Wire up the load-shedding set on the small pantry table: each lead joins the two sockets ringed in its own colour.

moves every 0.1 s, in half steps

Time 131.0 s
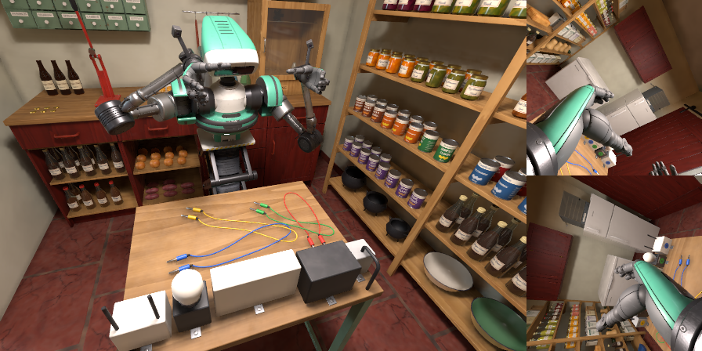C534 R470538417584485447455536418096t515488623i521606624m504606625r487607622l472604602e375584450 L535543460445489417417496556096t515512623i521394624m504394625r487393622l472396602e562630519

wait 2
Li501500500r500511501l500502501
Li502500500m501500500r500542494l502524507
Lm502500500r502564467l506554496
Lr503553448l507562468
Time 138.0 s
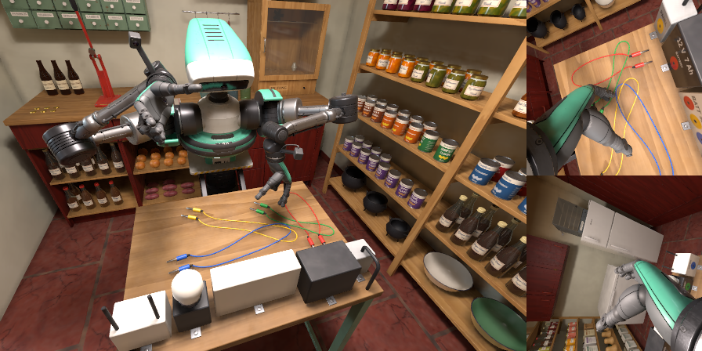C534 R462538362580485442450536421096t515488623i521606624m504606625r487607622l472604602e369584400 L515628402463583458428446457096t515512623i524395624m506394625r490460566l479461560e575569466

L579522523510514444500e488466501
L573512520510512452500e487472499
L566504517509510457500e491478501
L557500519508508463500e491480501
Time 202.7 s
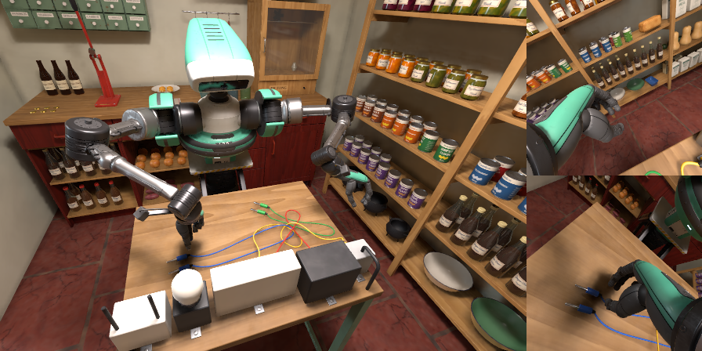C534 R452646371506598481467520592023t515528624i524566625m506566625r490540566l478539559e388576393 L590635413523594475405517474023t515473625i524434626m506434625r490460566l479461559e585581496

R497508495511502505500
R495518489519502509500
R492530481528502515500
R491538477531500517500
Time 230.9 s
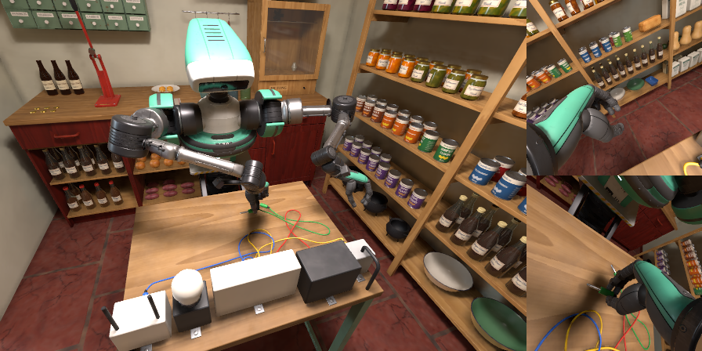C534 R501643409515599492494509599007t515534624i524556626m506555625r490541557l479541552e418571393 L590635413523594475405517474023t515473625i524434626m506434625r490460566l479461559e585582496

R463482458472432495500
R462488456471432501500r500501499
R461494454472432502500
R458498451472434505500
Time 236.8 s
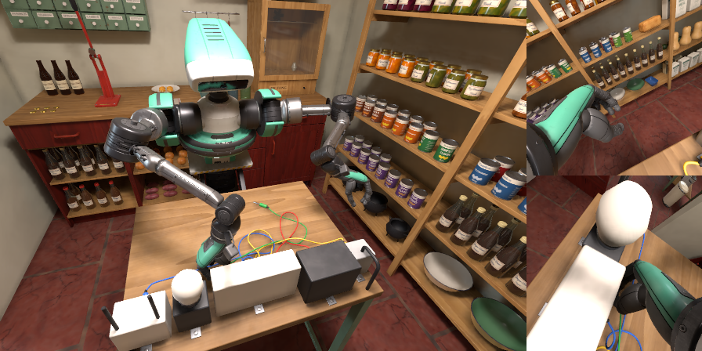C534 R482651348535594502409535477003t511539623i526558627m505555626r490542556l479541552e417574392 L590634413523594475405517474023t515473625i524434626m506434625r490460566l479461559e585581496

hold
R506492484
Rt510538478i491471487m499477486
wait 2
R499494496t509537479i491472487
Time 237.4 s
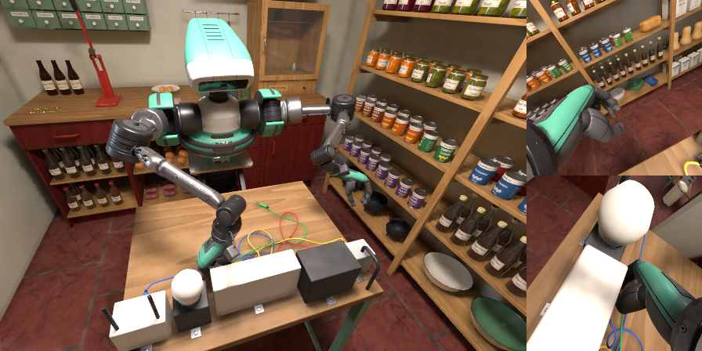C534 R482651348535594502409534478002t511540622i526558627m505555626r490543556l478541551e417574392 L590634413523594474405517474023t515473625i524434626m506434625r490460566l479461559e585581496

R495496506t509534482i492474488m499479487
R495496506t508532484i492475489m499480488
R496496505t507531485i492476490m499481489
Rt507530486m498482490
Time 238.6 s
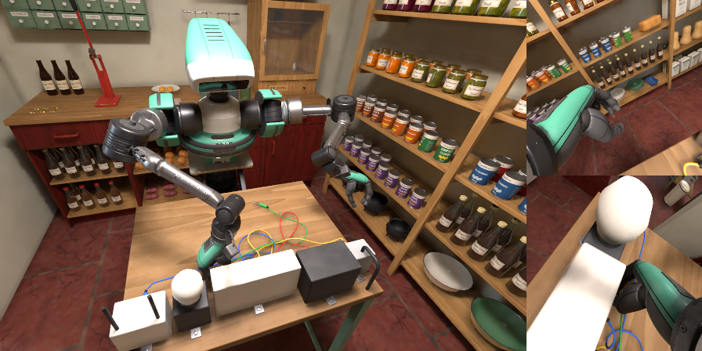C534 R482651349535593501409535477006t514537623i525559627m506557625r490541561l479540554e415574392 L590635413523594475405517474023t515473625i524434626m506434625r490460566l479461559e585581496

Rt502488501i498509498m500512500r500500502
Rt500494500i499504499m500505500r500500502l500500502
Rt500499500i500501500m500501500r500500502
R500498503m500498500r500500502l500500502
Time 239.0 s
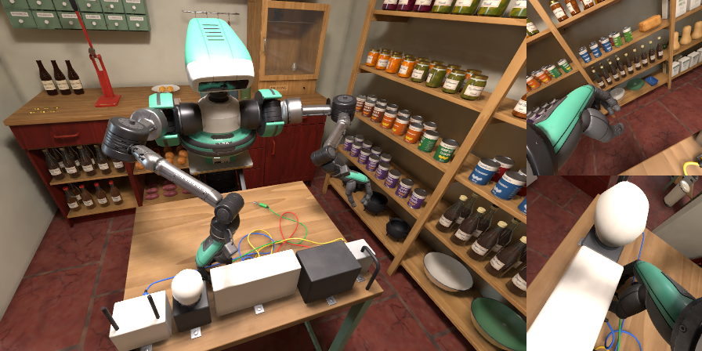C534 R482650348536593501409535477026t515527624i523567625m506568625r490540564l479539558e415573392 L590635413523594475405517474023t515473625i524434626m506434625r490460566l479461559e585581496

R493484507r500500502
R486468515t500501500i500499500r500500502
R483456531503508500500
R487450548507518503500
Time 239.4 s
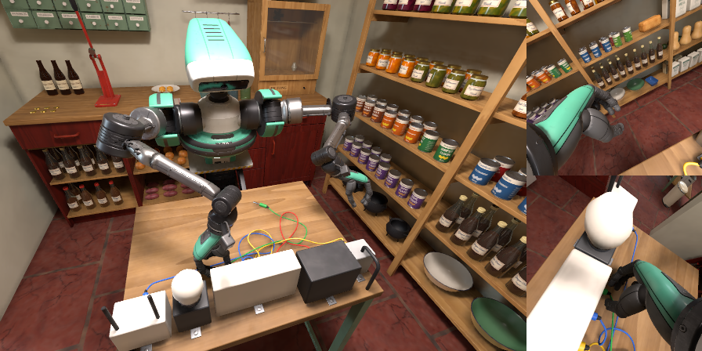C534 R480646350535594501409535477024t515527624i524566625m506566625r490540566l478539559e411570392 L590635413523594475405517474023t515473625i524434626m506434625r490460566l479461559e585581496

R498452567511528502500e497468510
R507458580514540502500
R520468588516554506500
R530476591518564505500
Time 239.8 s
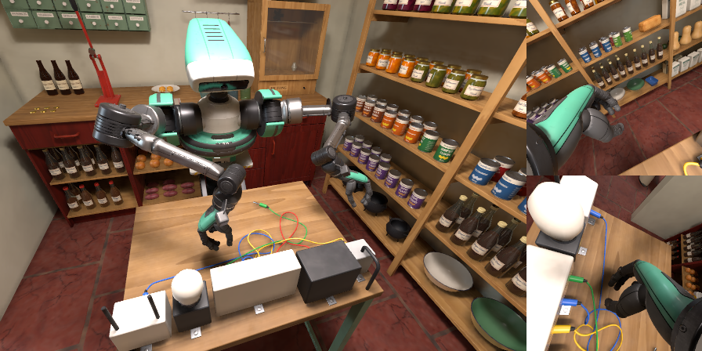C534 R480637366533594499406533507023t515528624i524566625m506566625r490540566l478539559e412564394 L590635413523594475405517474023t515473625i524434626m506434625r490460566l479461559e585581496

R538484588519570503500
R540490585518572502500
R540496582518574502500
R542498581517574500500e511500502
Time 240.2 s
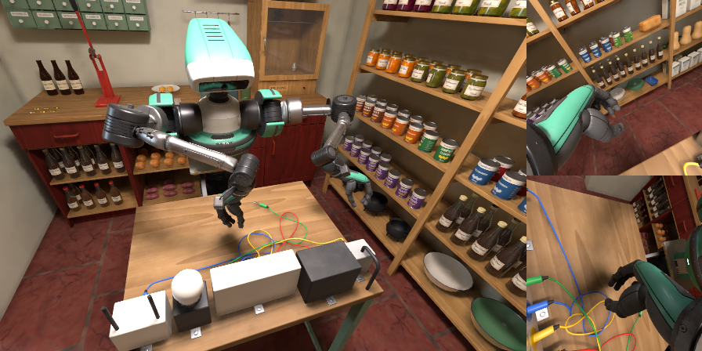C534 R488634383530595494421528554023t515528624i524566625m506566625r490540566l478539559e416565394 L590635413523594475405517474023t515473625i524434626m506434625r490460566l479461559e585581496

R543502579519574499500e511498502
R542504578519572499500
R542510578519574499500
R544512577520574498500
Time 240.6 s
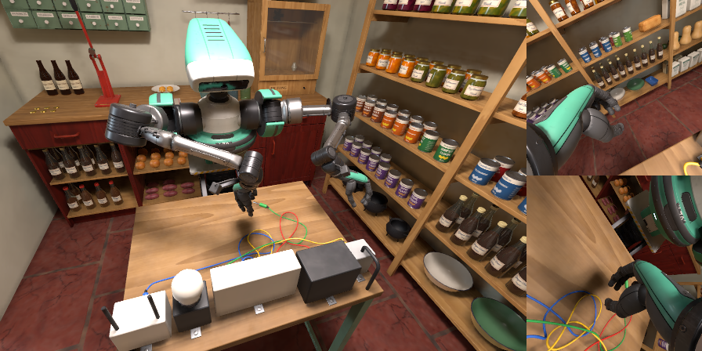C534 R496635399526596491458520589023t515528624i524566625m506566625r490540566l478539559e417565395 L590635413523594475405517474023t515473625i524434626m506434625r490460566l479461559e585581496

R542518578520574498500
R542520578520574498500
R543524575522574500500
R542526573522570500500
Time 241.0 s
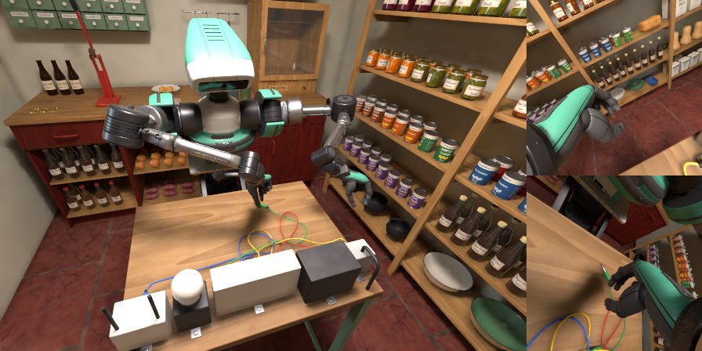C534 R505639414521597491508507599023t515528624i524566625m506566625r490540566l478539559e416565394 L590635413523594475405517474023t515473625i524434626m506434625r490460566l479461559e585581496

R538526564519562499500
R531522554516554501500
R523516540513540501500
R517512527507526500500
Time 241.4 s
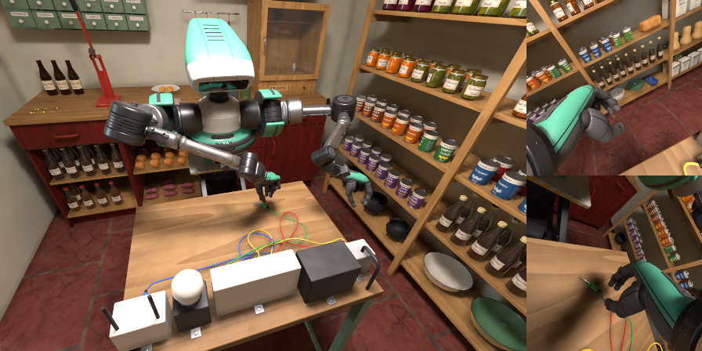C534 R511643426517598495544497590023t515528624i524566625m506566625r490540566l478539559e418563395 L590635413523594475405517474023t515473625i524434626m506434625r490460566l479461559e585581496

R508506514504514499500
R502502506502506499500
hold
hold
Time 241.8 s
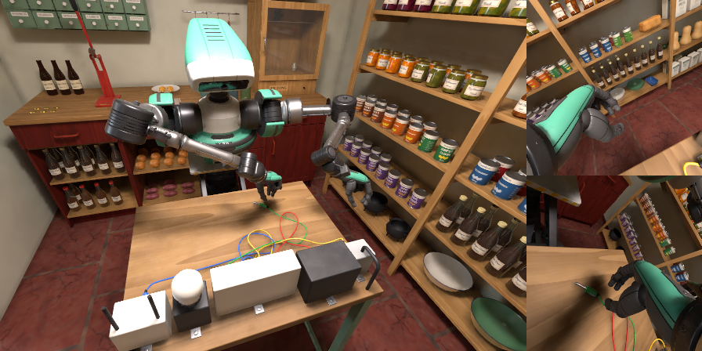C534 R512644428517598496550495587023t515528624i524566625m506566625r490540566l478539559e418563396 L590635413523594475405517474023t515473625i524434626m506434625r490460566l479461559e585581496

R498510501505500507500
R498522504513500515500
R499536506518502522500
R499544506519502523500
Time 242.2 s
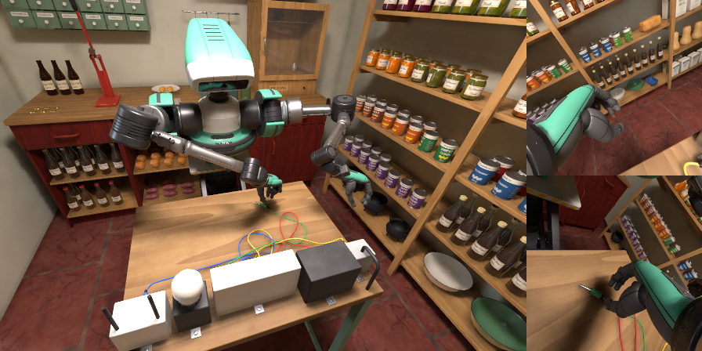C534 R511648429508600503550493586023t515528624i524566625m506566625r490540566l478539559e422566395 L590635413523594475405517474023t515473625i524434626m506434625r490460566l479461559e585581496

R498544504514502520500
R497538502508500511500t500502500i500499500m500498500
R498528501t500504500i500496500m500496500
R500522500t500504500m500496500
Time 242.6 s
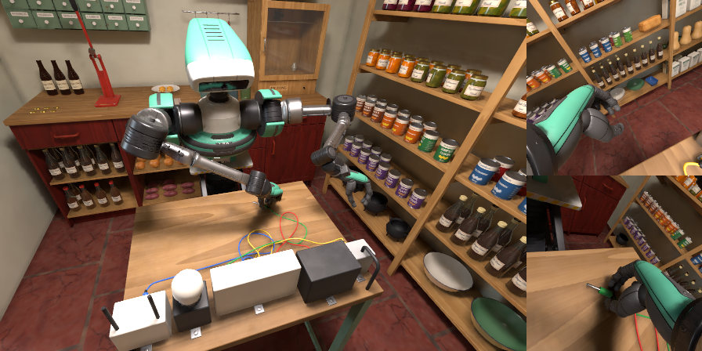C534 R510656429499600510551492585020t515529624i524565625m506564625r490540566l478539559e427572394 L590635413523594475405517474023t515473625i524434626m506434625r490460566l479461559e585581496

R500512500t500504500i500496500m500495500
Rt500504500i500496500m500495500
Ri500496500m500495500
Rt499504500i500496500m500495500
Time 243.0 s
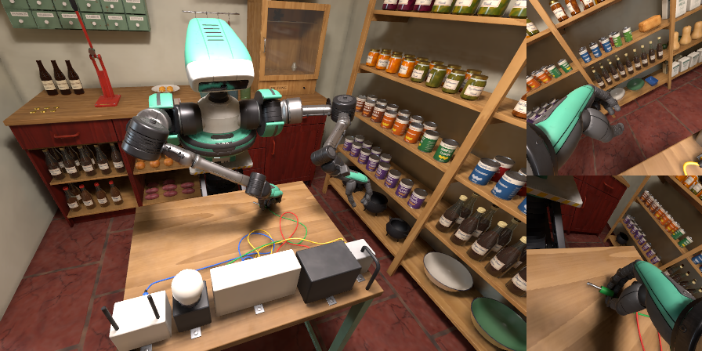C534 R510657429499600509551492585012t516532625i524559625m506558625r490540566l478539559e427573394 L590635413523594475405517474023t515473625i524434626m506434625r490460566l479461559e585581496

Rt499505500i500496500m500495500
Rt499501500i500499500m500499500
Rt500507498i499499499m500498499r500500499
Rt500513495i499497498m500496497r500500497l501500498
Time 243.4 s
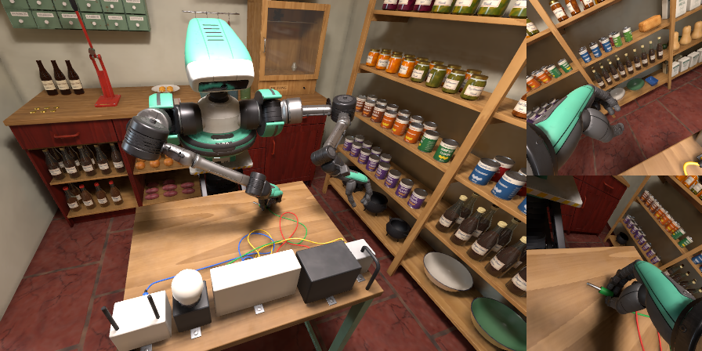C534 R510657429499600509551493585010t516532625i524558625m506556626r490540566l478539559e427573394 L590635413523594475405517474023t515473625i524434626m506434625r490460566l479461559e585581496

Rt501516494i499494498m499494497
Rt501514495r500500497l501500497
R500500503i499493498m499493497r500500497
R498484501t501514496l500500498
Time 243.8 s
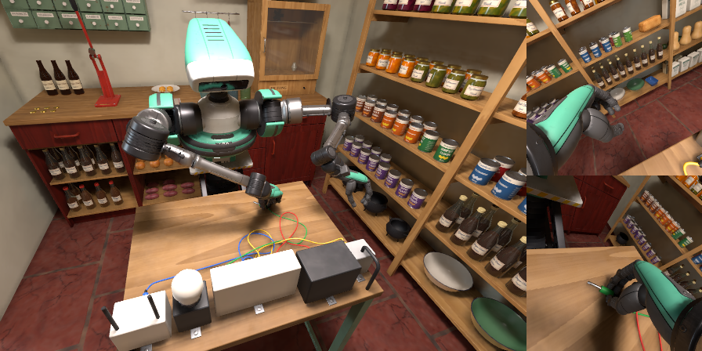C534 R510657429499600509551492585007t516535624i524558625m506556625r490540563l479540556e427573394 L590635413523594475405517474023t515473625i524434626m506434625r490460566l479461559e585581496

R496466498499496498500r500500497l500500498
R484452484493480493500
R469452470489462488500r500501497l500501498
R456454458484448484500e469480497
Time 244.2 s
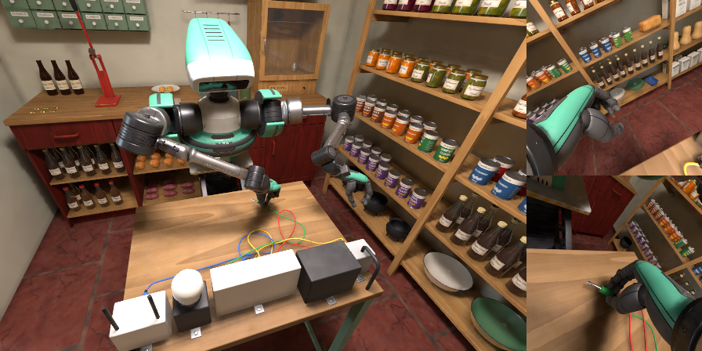C534 R507649426503600505539494592007t516535624i524558625m506556625r490540559l479540554e423570394 L590635413523594475405517474023t515473625i524434626m506434625r490460566l479461559e585581496

R448460451479438483500r500501497l500501498
R446464447474434484500
R445470446472432488500
R443476442471432493500r500501499l500501499
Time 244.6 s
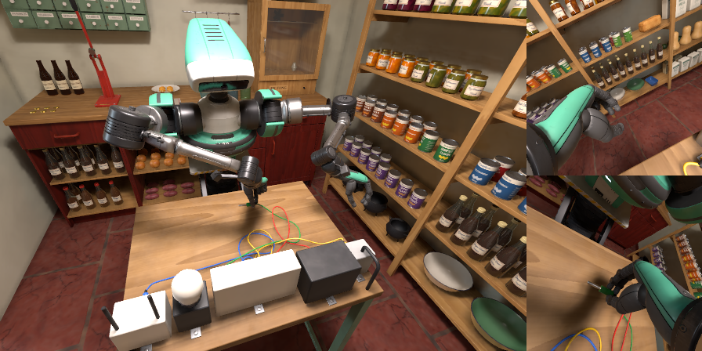C534 R497642415515599492496508600007t516535624i524558625m506556625r490541557l478541552e416565394 L590635413523594475405517474023t515473625i524434626m506434625r490460566l479461559e585581496

R442480441471430496500
R438486436472430498500
R437490434472428502500
R435496431471430508500e479480508
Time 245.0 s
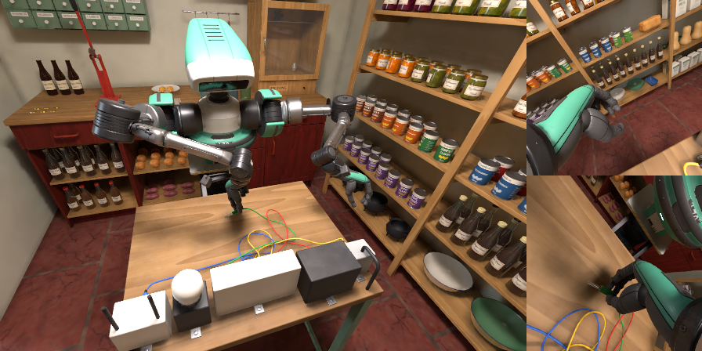C534 R485639402524596483451527583007t516535624i524558625m506556625r490542556l478542551e410562395 L590635413523594475405517474023t515473625i524434626m506434625r490460566l479461559e585581496

R433502429471430511500e478476510
R432506428473430514500
R432510428474430516500
R435512428477434516500
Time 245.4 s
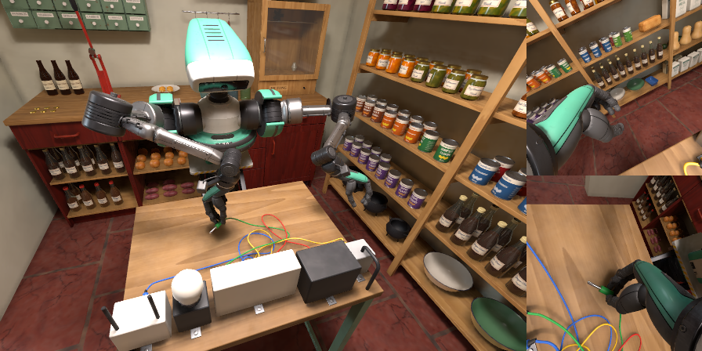C534 R472640387526594477417534544007t516535624i524558625m506556625r490542556l478542551e404558397 L590635413523594475405517474023t515473625i524434626m506434625r490460566l479461559e585581496

R435516428479436515500
R436518423481434515500e459494507
R437520417486434515500e454498508
R448522415497440510500e454518500
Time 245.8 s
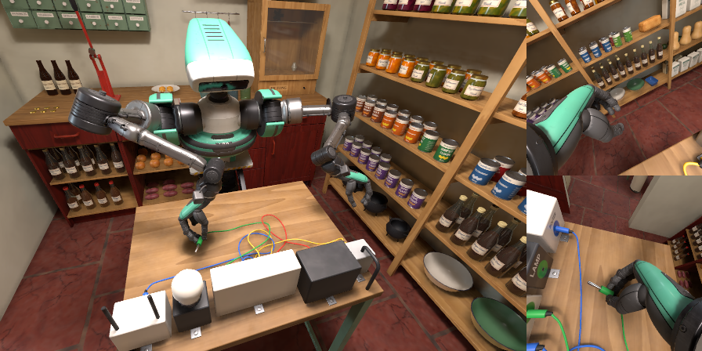C534 R459643372528594479404528498007t516535624i524558625m506556625r490542556l478542551e396558398 L590635413523594475405517474023t515473625i524434626m506434625r490460566l479461559e585581496

R464526418511450505500e454542490
R486526424525468497500e479550483
R503522434533484494500
R510516449528494495500
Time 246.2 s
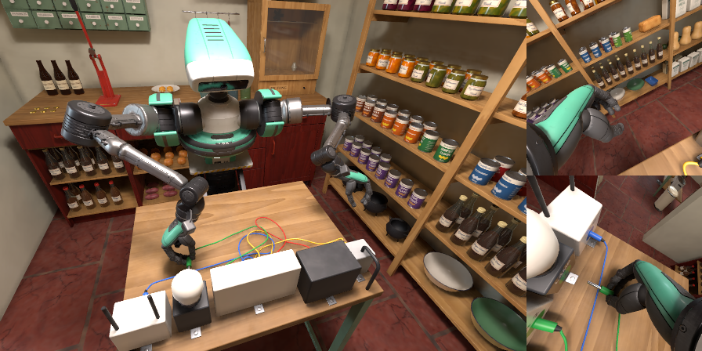C534 R455648357531595500407531479007t516535624i524558625m506556625r490542556l478542551e391566395 L590635413523594475405517474023t515473625i524434626m506434625r490460566l479461559e585581496

R512508462516498499500
R508502480506500498500
hold
hold
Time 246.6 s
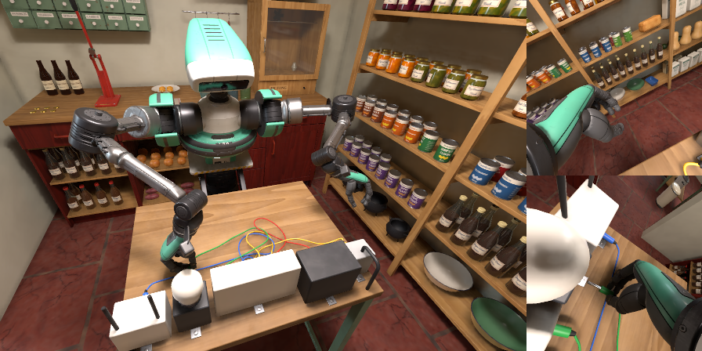C534 R457650352533594508408534480007t516535624i524558625m506556625r490542556l478542551e394569394 L590635413523594475405517474023t515473625i524434626m506434625r490460566l479461559e585581496

hold
R501500492497494500500
R503498483496490501500
R505498479497490500500
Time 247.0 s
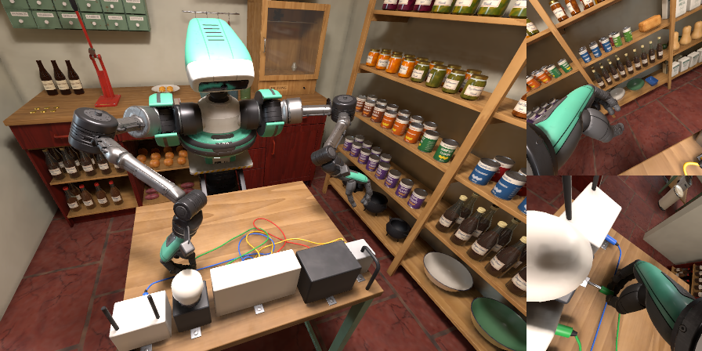C534 R458649351533594508409533477007t516535624i524558625m506556625r490542556l478542551e395569394 L590635413523594475405517474023t515473625i524434626m506434625r490460566l479461559e585581496

R503498481497492500500
R505500482
R505500487
R504498492
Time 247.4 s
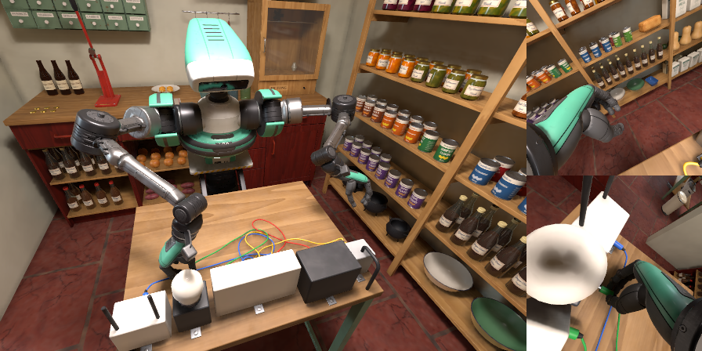C534 R458650348532594508410533473007t516535624i524558625m506556625r490542556l478542551e396570393 L590635413523594475405517474023t515473625i524434626m506434625r490460566l479461559e585581496

R500498497
hold
hold
R504498492t501518494i498491497m500492496r499501499
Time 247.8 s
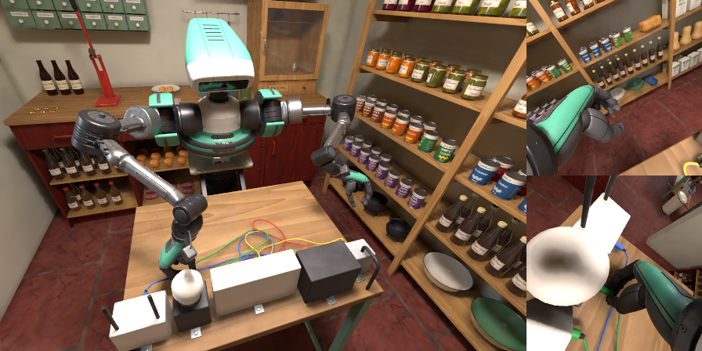C534 R459649347532594508410533473007t516535624i524558625m506556625r490542556l478542551e397570393 L590635413523594475405517474023t515473625i524434626m506434625r490460566l479461559e585581496

R509498481t501518493m500491496
R511498478
R508498477t501518493
R506498484
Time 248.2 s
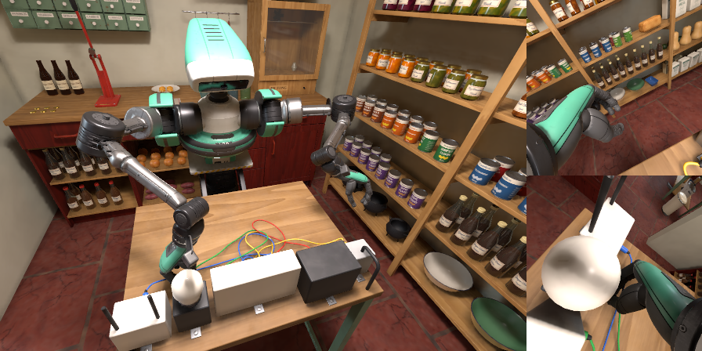C534 R460649343532594508410533473006t515536624i523558625m507556625r490543556l478542551e400571392 L590635413523594475405517474023t515473625i524434626m506434625r490460566l479461559e585581496

hold
hold
R503500493499500498500
Rt501514496i499493498m499493497
R502498499t500505499i500498499m500498499
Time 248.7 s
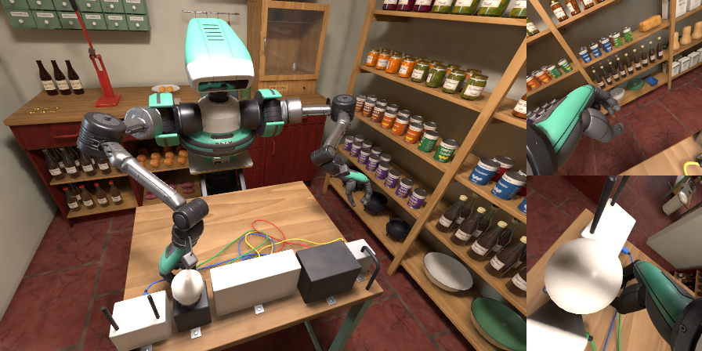C534 R460649343533594509410534473006t515536624i523558625m506556625r490543556l478542551e400571392 L590635413523594475405517474023t515473625i524434626m506434625r490460566l479461559e585581496

R501500502t500499500i500501500m500501500
R501504504493504497500t500499500i500501500
R500506507488508496500t500498500i500502500m500502500
R500506507488508496500t500498500i500502500m500502500
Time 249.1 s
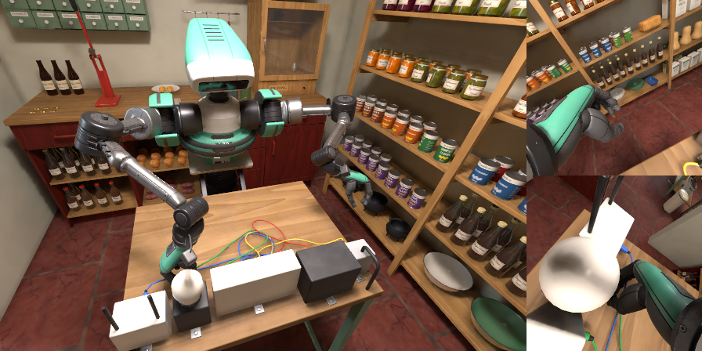C534 R460650343534594503409534474010t515534625i523560626m506558625r490543556l478542551e398571393 L590635413523594475405517474023t515473625i524434626m506434625r490460566l479461559e585581496

R502506506492506499500t501507498i500496499m500497499r500497510l501497508
R501504502496504498500t502519494i499490497m499491496r500498508l501498506
R502502499t503527490i498486495m499487494r500499503l501499503
Rt503529487i497485494m499486493l501501498
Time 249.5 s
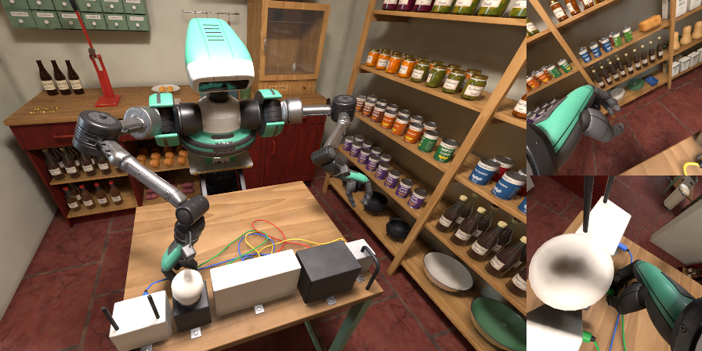C534 R461651344535593499409534476007t515536624i524559625m506557625r490541563l479540557e397571393 L590635413523594475405517474023t515473625i524434626m506434625r490460566l479461559e585581496

R499500498t504530486i497484494m499485493
Rt505532484i497483493m499484492r500501497l500501498
R499500498t505533484l500500498
R503498493t505534483i498482493m500484491r500501497l500500498
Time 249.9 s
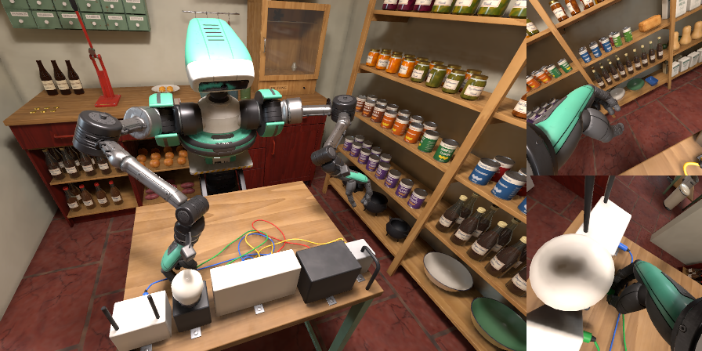C534 R461651344536593499409534476006t514537624i522559625m505556625r490541559l478541554e397571393 L590635413523594475405517474023t515473625i524434626m506434625r490460566l479461559e585581496

R505498489t505535482i498481492m500483490r500501497l500501498
R509496484t507539479i497479491m499481489l500501498
R511496478t508541476i496478490m500479488
R512496475r500501499
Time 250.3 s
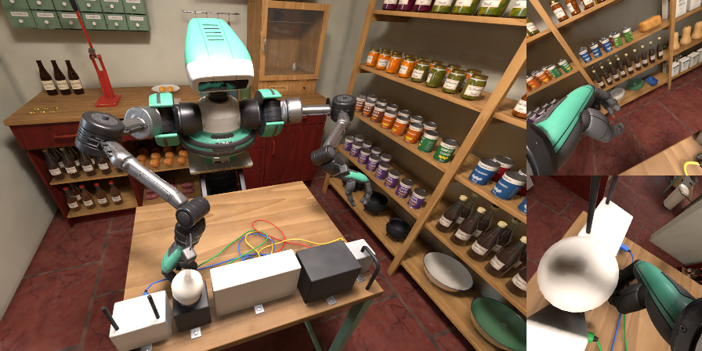C534 R461650342535594499409534476005t512538623i519559625m505557625r490542556l478541551e399571392 L590634413523594475405517474023t515473625i524434626m506434625r490460566l479461559e585581496

R510498473t509540477
R508498480
hold
hold
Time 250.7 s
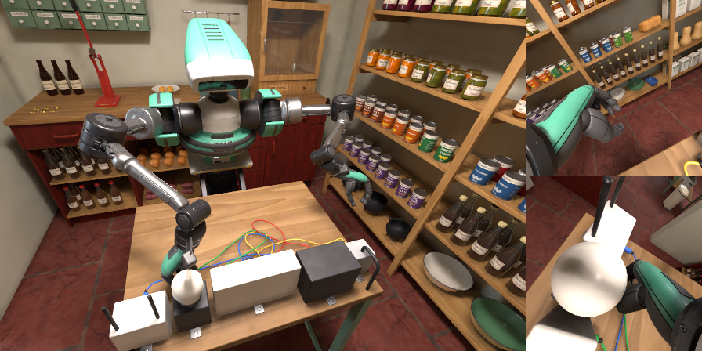C534 R462650341535594500409534476005t512538623i520559625m506557626r490543556l478541551e401572392 L590634413523594474405517474023t515473625i524434626m506434625r490460566l479461559e585581496

hold
R502498499t509538479m499479488
R494500509t508535481i500479491m499481489
R495500511t507533483i500480492m499482490
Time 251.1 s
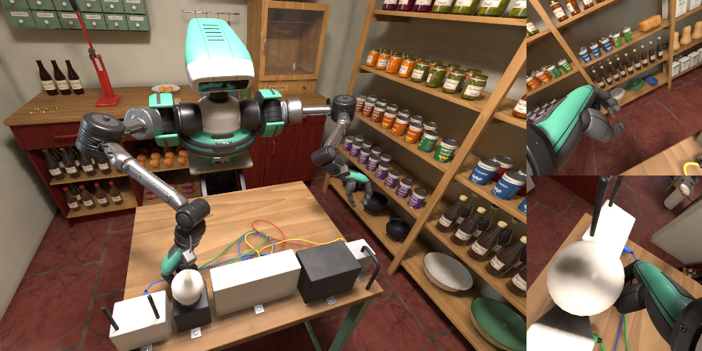C534 R462651341535593499409534476005t514537624i526558625m507556625r490543556l478541551e399572392 L590635413523594475405517474023t515473625i524434626m506434625r490460566l479461559e585581496

Rt506530486i498482493m499484491
Ri493484494m498484492
Rt504532485i494483493
Rt503531486
Rt502524491i496486495m495487494l500501499
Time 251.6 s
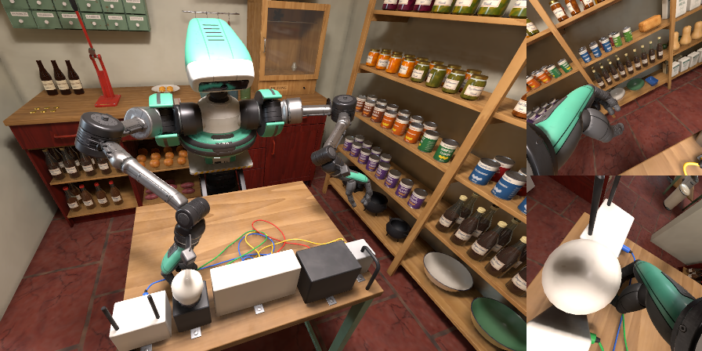C534 R461651342536593499409534476005t516537624i525559626m510556626r490543556l478541551e399571392 L590635413523594475405517474023t515473625i524434626m506434625r490460566l479461559e585581496

Rt501522491i496487495m495488494
Rt502525489i496485494m496486493
Rt502522491i498487495m499488494r500500501l501499501
R498500501t502510496i499494497m500497496r500498503l500500503
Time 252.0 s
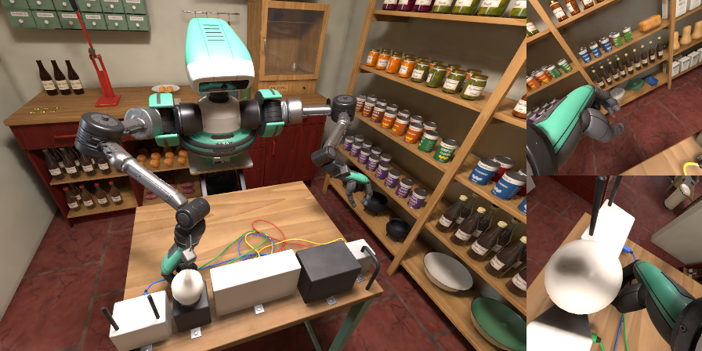C534 R462650342536593499409534476006t515537624i524560626m506557626r490543556l478542551e399571392 L590635413523594475405517474023t515473625i524434626m506434625r490460566l479461559e585581496

Rt500496500i500503499m501506499r500499505l501498507
Rt500491500i500506499m500509499r500498506l501498505
Rt500490500i500506500m500509500r500499504l500499503
Rr500500502l500500502
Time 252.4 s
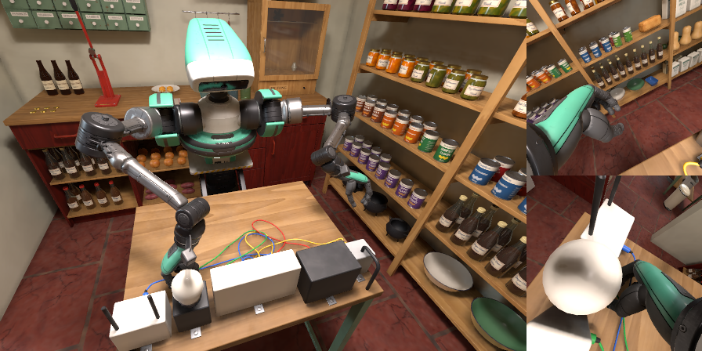C534 R461651342535593499409534476022t515529624i524565625m506566625r490541562l478540557e399572392 L590635413523594475405517474023t515473625i524434626m506434625r490460566l479461559e585581496

R497492502t500497500m500502500r500500502l500500502
R490478507r500500502e489484505
R481464518m500499500r500500502e476474512
R476456532498500501500r500500502
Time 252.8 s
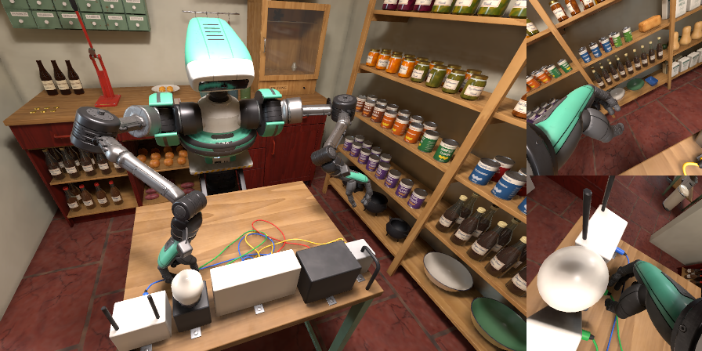C534 R459646344535594499409534476024t515527624i524566625m506566625r490541564l478540558e396568394 L590635413523594475405517474023t515473625i524434626m506434625r490460566l479461559e585581496

R473454548498500504500i500499500l501499501
R474448564496500505500r500499501
R475450583491502509500
R476450598485504513500
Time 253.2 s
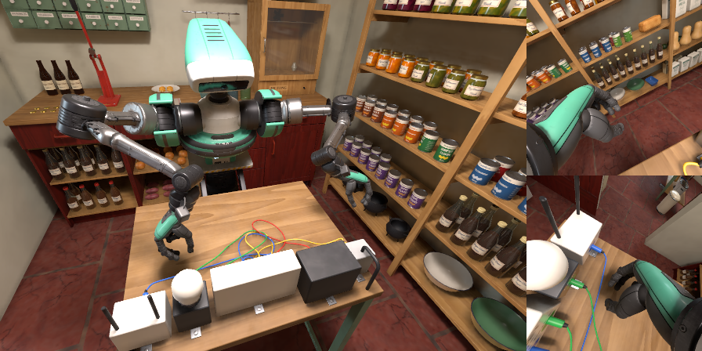C534 R453636358531595493407529475024t515527624i524565625m506566625r490540566l479539559e387562398 L590635413523594475405517474023t515473625i524434626m506434625r490460566l479461559e585581496

R476450605479504519500e482452530
R478452608474506523500e501448529
R481456601476504522500e510452525
R483464587484504516500e509464520
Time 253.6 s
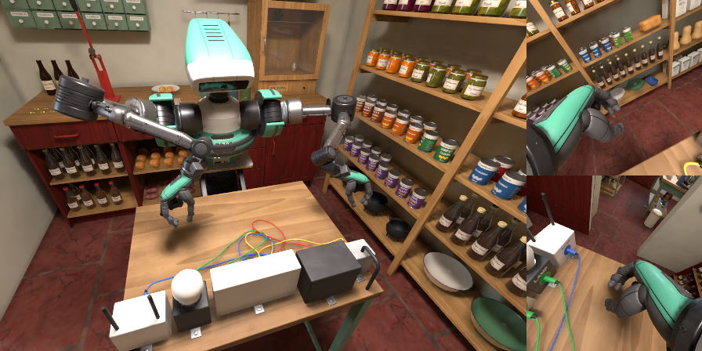C534 R448626378518596476404511474024t515527624i524565625m506566625r490540566l479539559e385553404 L590635413523594475405517474023t515473625i524434626m506434625r490460566l479461559e585581496

R487470568492502510500
R488480550497502507500
R493486529
R499494513500500503500
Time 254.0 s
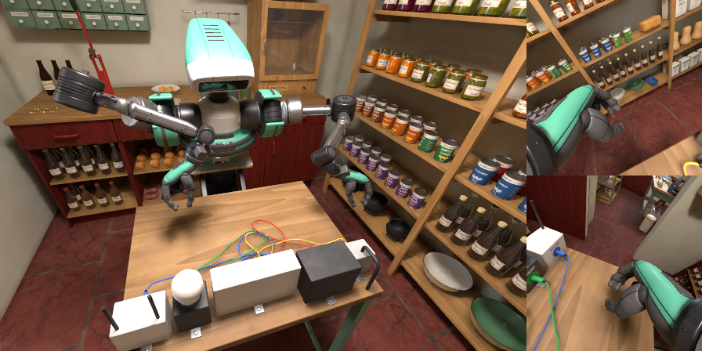C534 R446622386514595473403507475024t515527624i524565625m506566625r490540566l479539559e385549407 L590635413523594475405517474023t515473625i524434626m506434625r490460566l479461559e585581496

R501498504
hold
hold
hold
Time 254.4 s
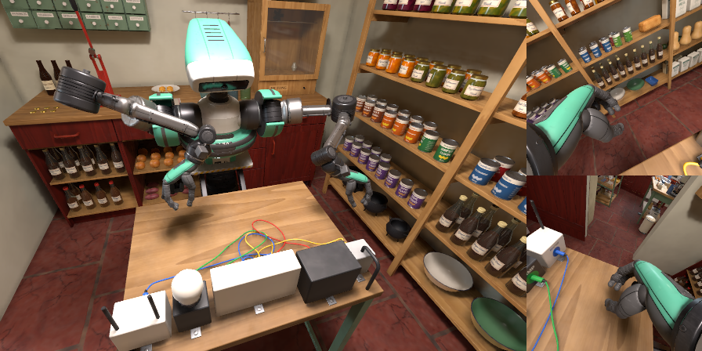C534 R446622387513595473403506475024t515527624i524565625m506566625r490540566l479539559e386548407 L590635413523594475405517474023t515473625i524434626m506434625r490460566l479461559e585581496

hold
hold
hold
hold
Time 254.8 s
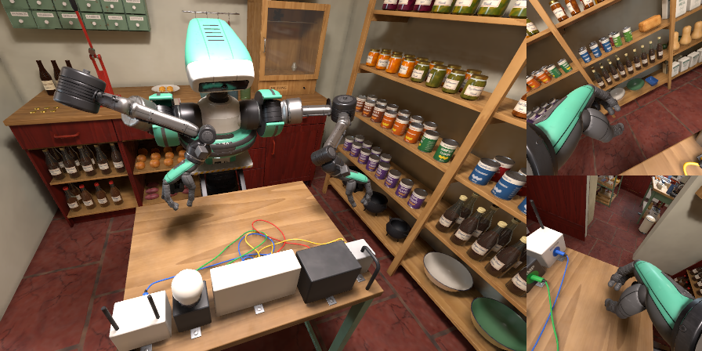C534 R446622387513596473403506475024t515527624i524565625m506566625r490540566l479539559e386548407 L590635413523594475405517474023t515473625i524434626m506434625r490460566l479461559e585581496

done
